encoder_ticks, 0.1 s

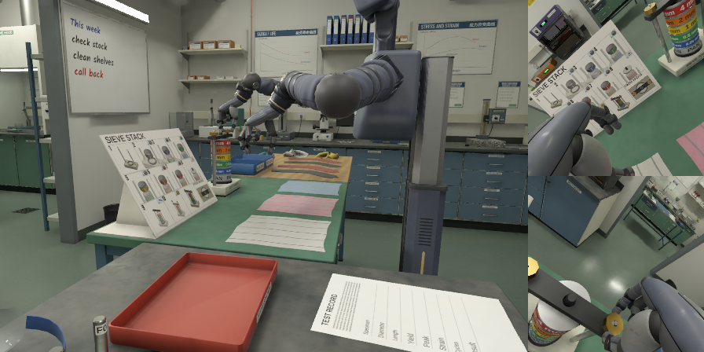R joints 83 32 -76 89 -126 79 -123, 651 -129 1073, 0 1 -100, 100 -2 0, 15, tips 15 26 124, 15 67 125, 6 45 63, -10 43 56, -22 42 51. L joints 51 73 -51 144 51 -83 65, 409 249 1033, 0 0 -100, -100 1 0, 55, tips 15 -12 124, 24 -82 126, 6 -82 125, -10 -41 66, -22 -39 59. Torso joints 742. Base. Camera 118 1311 1150, 25 -95 -18, -97 -25 1
2995,2415,1187,3062,609,2951,644,15,15,26,124,15,67,125,6,45,63,-10,43,56,-22,42,51,2624,2883,1465,3683,2624,1105,2790,55,15,-12,124,24,-82,126,6,-82,125,-10,-41,66,-22,-39,59,742,0,0,2048

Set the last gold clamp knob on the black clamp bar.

2996,2414,1187,3060,610,2951,643,0,15,40,120,17,53,122,6,45,63,-10,43,56,-21,42,52,2624,2883,1465,3682,2624,1105,2790,55,16,-12,124,24,-82,126,6,-82,125,-10,-41,66,-21,-39,59,742,0,0,2048
